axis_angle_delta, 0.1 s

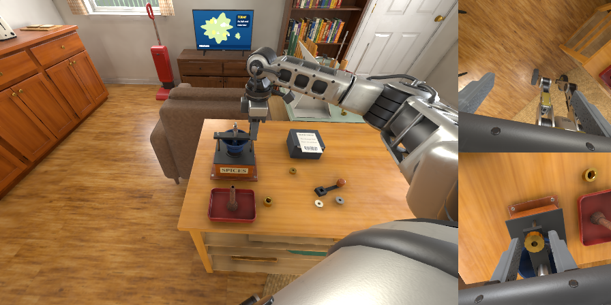R 480 -308 187, 0 0 -100, -87 49 0, 40. L 417 288 426, 0 0 -100, 0 -100 0, 110. Base. Head -27 46. Camera 112 -36 548, 62 -31 -72, -45 -89 0

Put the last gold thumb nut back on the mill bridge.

right position: 0.0 0.0 3.2; rotation: 0.18 -0.98 -0.07 0.1
left position: 0.0 0.0 0.0
base: 0.0 0.0 0.0
